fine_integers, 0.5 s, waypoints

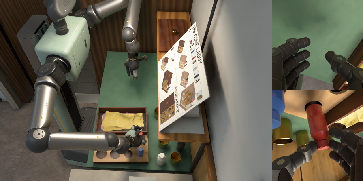R 537 -312 922, 27 65 -71, -85 51 14, 16, tips 0 -9 144, 23 27 147, 0 25 148, -23 28 147. L 414 65 972, 0 0 -100, 50 -87 0, 26, tips 0 22 145, 23 -21 147, 0 -21 147, -23 -21 146. Base. Camera 632 -901 2065, -13 61 -78, 98 20 0
53710,-31207,92170,-11552,21693,6437,1647,0,-890,14425,2303,2738,14686,0,2527,14821,-2303,2760,14694,41364,6527,97238,30338,8074,-9,2573,0,2231,14489,2303,-2100,14661,0,-2112,14652,-2303,-2098,14646,0,0,0

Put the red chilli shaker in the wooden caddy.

53794,-31227,91262,-11551,21695,6437,168,0,179,13918,2303,2727,14692,0,1042,14413,-2303,2749,14700,41358,6554,97238,30329,8072,-12,2604,0,2261,14493,2303,-2090,14693,0,-2140,14657,-2303,-2109,14641,-2,5,1
